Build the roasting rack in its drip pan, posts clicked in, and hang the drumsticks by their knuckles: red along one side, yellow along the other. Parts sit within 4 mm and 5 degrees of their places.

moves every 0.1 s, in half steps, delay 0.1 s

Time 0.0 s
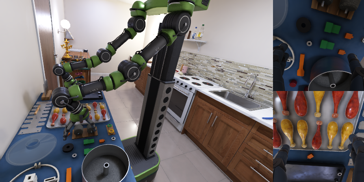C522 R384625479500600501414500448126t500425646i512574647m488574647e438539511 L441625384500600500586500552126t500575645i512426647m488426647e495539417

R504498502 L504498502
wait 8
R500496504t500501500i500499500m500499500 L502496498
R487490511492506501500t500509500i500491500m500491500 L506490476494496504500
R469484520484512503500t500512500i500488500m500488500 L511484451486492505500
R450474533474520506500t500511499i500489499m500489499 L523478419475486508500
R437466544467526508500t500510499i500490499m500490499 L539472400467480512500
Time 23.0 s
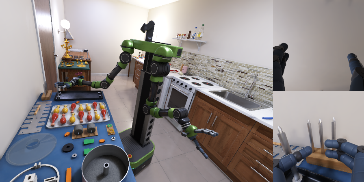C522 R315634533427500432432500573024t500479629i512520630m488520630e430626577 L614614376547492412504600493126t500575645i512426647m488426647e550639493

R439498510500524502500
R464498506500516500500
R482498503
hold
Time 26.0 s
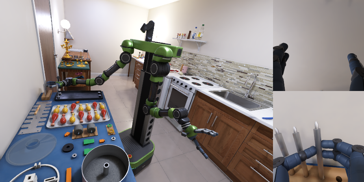C522 R296632529418500442442500582006t500489628i512512630m488512630e416615574 L614614376548492412504600493126t500575645i512426647m488426647e550639493

R523438510500498500500
R552450526500494500500
R582468540500490500500
R603484547500486500500
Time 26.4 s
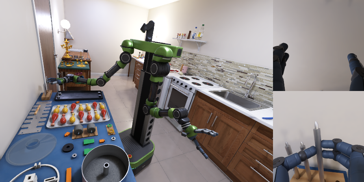C522 R300623531419500441441500581006t500489628i512512630m488512630e420619575 L614614375548492412504600493126t500575645i512426647m488426647e550639493

R605496545500486500500
R596504538500488502500
R572514529500490502500
R545524517
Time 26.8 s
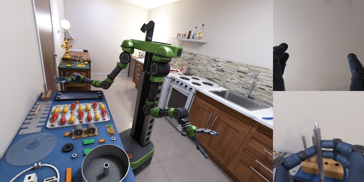C522 R316623538423500436436500577006t500489628i512512630m488512630e432627578 L614614376548492412504600493126t500575645i512426647m488426647e550639493

R521526509
hold
hold
hold
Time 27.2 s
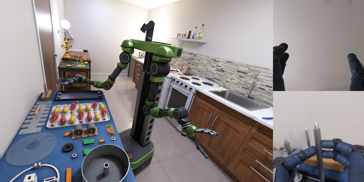C522 R320626539425500434434499575006t500489628i512512630m488512630e436629579 L614614375548492412504600493126t500575645i512426647m488426647e550639493

hold
hold
R504508500498500500500
R506516500
R506524500
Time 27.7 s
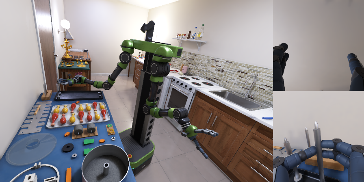C522 R320627539425500434434500575006t500489628i512512630m488512630e436629579 L614614375547492412504600493126t500575645i512426647m488426647e550639493

R504522500
R502516500
R502508500
Rt500509495i500491495m500490495
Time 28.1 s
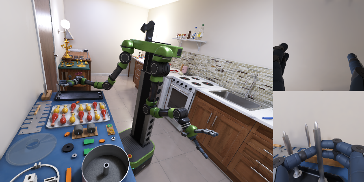C522 R320631539425499434434500575006t500489628i512512630m488512630e436629579 L614614376547492412504600493126t500575645i512426647m488426647e550639493

hold
hold
R502508500t500516489i500486492m500485492
R502518500t500524480i500479486m500479486
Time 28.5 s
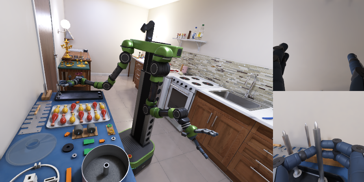C522 R320631539425499434434500575006t500489628i512512629m488512630e436629579 L614614376548492412504600493126t500575645i512426647m488426647e550639493

R502528500t500524479m500479485
R502530502i500479486m500478485
R502530502t500523481
R502532502
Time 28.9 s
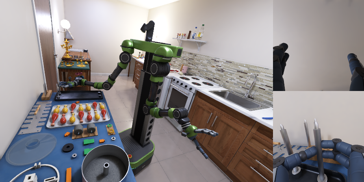C522 R320634539425499434434500575004t500490627i512512629m488512629e436629579 L614614376548492412504600493126t500575645i512426647m488426647e550639493

R502532500
Rt500523479i500479487m500479486
hold
R502530500
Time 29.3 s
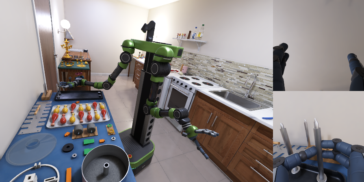C522 R320635540425498434434499575004t500490627i512512629m488512629e435628579 L615614375548492412503600493126t500575645i512426647m488426647e550639493

hold
hold
R502510502
R502496502
R502492502
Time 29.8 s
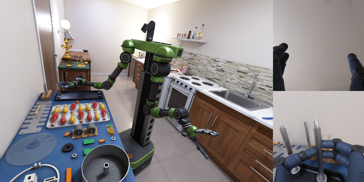C522 R320635539425499434434499575004t500490627i512512629m488512630e435628579 L615614375548492412503600493126t500575645i512426647m488426647e550639493

hold
hold
hold
hold
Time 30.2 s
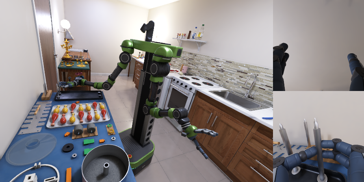C522 R320635539425500434434500575004t500490627i512512629m488512630e436629579 L614614375548492412504600493126t500575645i512426647m488426647e550640493

R504496502500500500500
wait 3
Rt500515489i500486493m500486493
Rt500503498i500497499m500497499
Rt500499500i500501500m500501500
Rt500498500i500502500m500502500
Rt500498499i500503499m500503499
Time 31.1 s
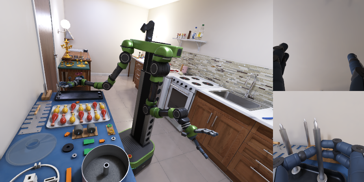C522 R320635539424500435435500576007t500488628i512513630m488513631e436629579 L614614376547492412504600493126t500575645i512426647m488426647e550639493

R502498500t500494499i500506499m500506499
Rt500492501i500506500m500506500
Rt500494502
hold
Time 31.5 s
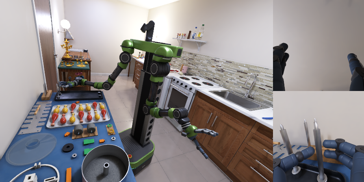C522 R320634539424500434434500576018t500483627i512518630m488518630e436629579 L614614376547492412504600493126t500575645i512426647m488426647e550639493

hold
R510498507t500499501
R527496522498500502500
R538482535498504502500
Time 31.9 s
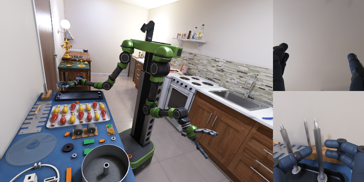C522 R321634540425500434434500575023t500479629i512520630m488520630e436629579 L614614375547492412504600493126t500575645i512426647m488426647e550639493

R530446532496516506500
R509410517495528508500
R487390487493540510500
R471390458491546511500
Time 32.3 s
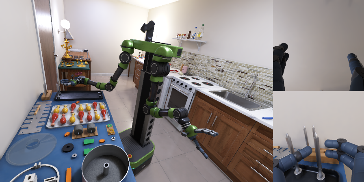C522 R324626544419497442442500581024t500479629i512520630m488520630e443632579 L614614376548492412504600493126t500575645i512426647m488426647e550639493

R458408433489548511500
R454426415487550511500
R451448400487552511500
R453464391487552509500
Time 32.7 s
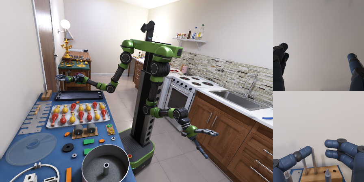C522 R316611534407489465465502594024t500479629i512520630m488520630e447634573 L614614375548492412504600493126t500575645i512426647m488426647e550639493

R459480387489552509500
R471498390492552505500
R483516399492554503500
R494534413494552500500
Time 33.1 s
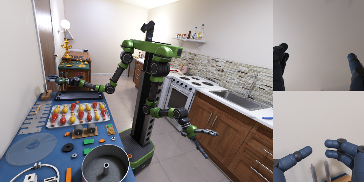C522 R310608517402484494493507599024t500479629i512520630m488520630e445633564 L614614375548492412504600493126t500575645i512426647m488426647e550639493

R502548434496550496500
R507560452499548492500
R512572471503548486500
R517582485503548480500
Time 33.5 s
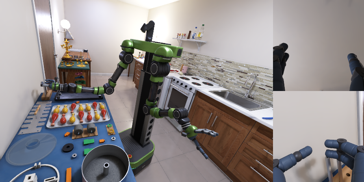C522 R309615507403486521520509598024t500479629i512520630m488520630e443630555 L614614375548492412504600493126t500575645i512426647m488426647e550639493

R518586495504544476500
R520582503504540476500
R516566507503532480500
R513550509503524484500
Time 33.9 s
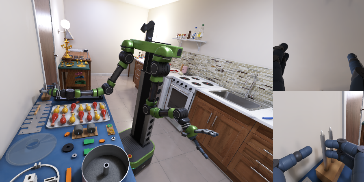C522 R312629507410496543543504590024t500479629i512520630m488520630e441628548 L614614375548492412504600493126t500575645i512426647m488426647e550639493

R508530507503516490500
hold
hold
hold
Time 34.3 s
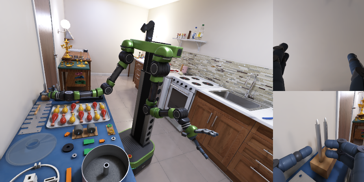C522 R313634507414499551551500586024t500479629i512520630m488520630e440626545 L614614375548492412504600493126t500575645i512426647m488426647e550639493

hold
hold
R489500511
R475500520498502500500
R462500530
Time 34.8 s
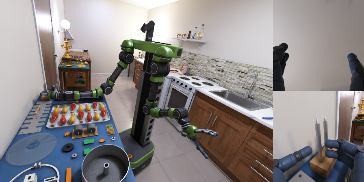C522 R312634508414500551551500586024t500479629i512520630m488520630e439626545 L614614375548492412504600493126t500575645i512426647m488426647e550639493

R456498531
R458498529
R464500524
R477498516
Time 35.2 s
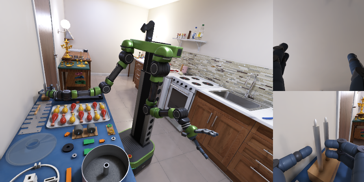C522 R306635512415500552552500585024t500479629i512520630m488520630e435624545 L614614375547492412504600493126t500575645i512426647m488426647e550639493

hold
hold
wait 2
Rt500505500i500496500m500495500
hold
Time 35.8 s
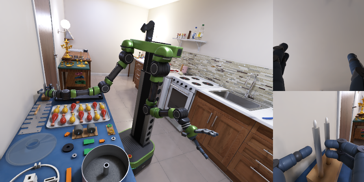C522 R303635514415500552552500585024t500479629i512520630m488520630e433622545 L614614375548492412504600493126t500575645i512426647m488426647e550639493

Rt500505500i500496500
Rt500505500i500496500m500495500
Rt500505500i500496500m500495500
Rt500505500i500496500m500495500
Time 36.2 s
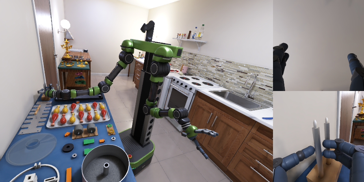C522 R303634514415500552552500585013t500485629i512516630m488515630e433622545 L614614375548492412504600493126t500575645i512426647m488426647e550639493

Rt500505500i500496500m500498500
Rt500501499i500500501
Rt500505496i500497498m500496497
Rt500509493i500493496m500492496
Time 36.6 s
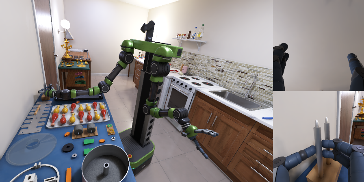C522 R303634514415500552552500585008t500488630i512513631m488513631e433622545 L614614375548492412504600493126t500575645i512426647m488426647e550639493

Rt500511492i500491495m500490495
hold
R502488502t500510495
R502470502t500509495
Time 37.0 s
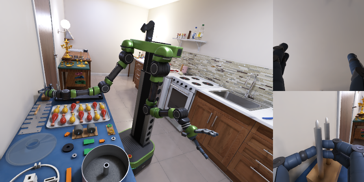C522 R303634514415500552552500585004t500490627i512512630m488511630e433622545 L614614375548492412504600493126t500575645i512426647m488426647e550639493

R502450502
R502434500m500491495
R518420495500502500500
R543410489500504502500
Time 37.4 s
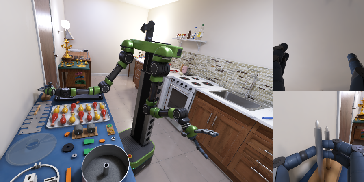C522 R303629514415500552552500585004t500490628i512512630m488511630e434623545 L614614375548492412504600493126t500575645i512426647m488426647e550639493

R577416489500506504500
R606432499500506506500
R623458520500506506500
R630478541500506506500
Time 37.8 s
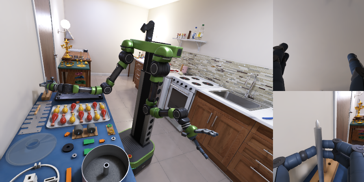C522 R313616512416499554554501584004t500490628i512512630m488511630e440627546 L614614375548492412504600493126t500575645i512426647m488426647e550639493

R630494559500506504500
R628502571500506504500
R625506579
R623508582500504504500
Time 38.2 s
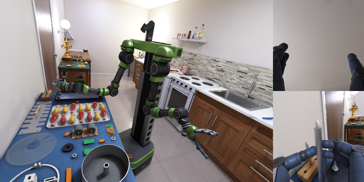C522 R333613520417498556556503583004t500490628i512512630m488511630e456635555 L614614375548492412504600493126t500575645i512426647m488426647e550639493

R621510584500504502500
R621510584500506502500
R621510584t500508496i500491495
R621510586
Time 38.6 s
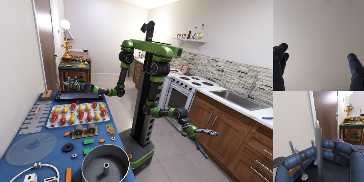C522 R353615532418497557557503582004t500490628i512512630m488511630e473639568 L614614375548492412504600493126t500575645i512426647m488426647e550639493

R620508588500504500500
R618508588500504500500
R616506588500504500500
R616508590500504500500
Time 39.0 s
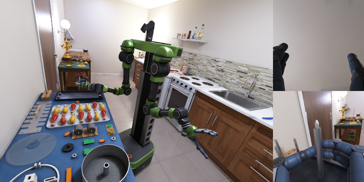C522 R372616546419497559559504581005t500490628i512512630m488511630e490638583 L614614375548492412504600493126t500575645i512426647m488426647e550639493

R616508592500504498500
R616510592
R612510592502502496500
R608512591502502496500
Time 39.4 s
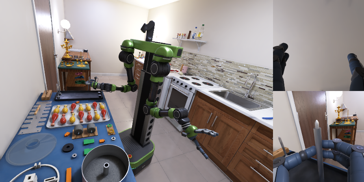C522 R390618560420498560560503580005t500490628i512512630m488511630e507631600 L614614375548492412504600493126t500575645i512426647m488426647e550639493

R598516587502502496500
R583526576500502496500
R560534558
R536540536500502498500
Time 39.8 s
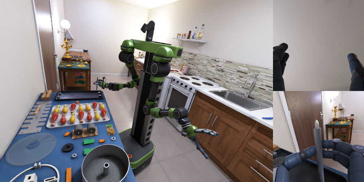C522 R407621573420499560560501580005t500490628i512512630m488511630e520617618 L614614376548492412503600493126t500575645i512426647m488426647e550639493

R517536517
hold
hold
R500504502
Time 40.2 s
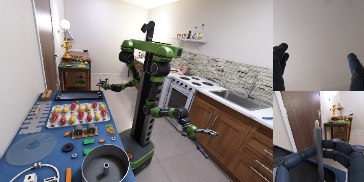C522 R411626578420500560560500580005t500490628i512512630m488511630e522613623 L614614376548492412503600493126t500575645i512426647m488426647e550639493

hold
Rt500508496m500490494
hold
R494504502502500498500
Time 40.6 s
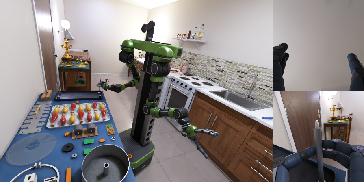C522 R411627578420500560560500580005t500490628i512512630m488511630e522613623 L614614376548492412503600493126t500575645i512426647m488426647e550639493

R490510503
R490512503502500498500
R494510502
R496510502
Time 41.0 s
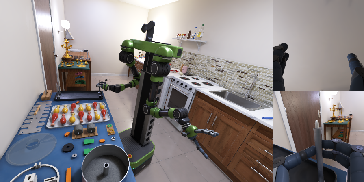C522 R410628578420500560560499580005t500490628i512512629m488511630e524613620 L614614376548492412503600493126t500575645i512426647m488426647e550639493

R498512500
R500516502
R500518500
hold
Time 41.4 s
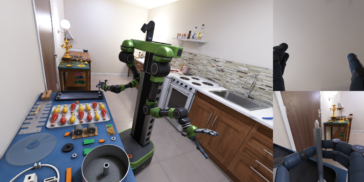C522 R410630578420500560560499580005t500490628i512512629m488511630e524614619 L614614376548492412503600493126t500575645i512426647m488426647e550639493

R500508500
hold
hold
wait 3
R498502502
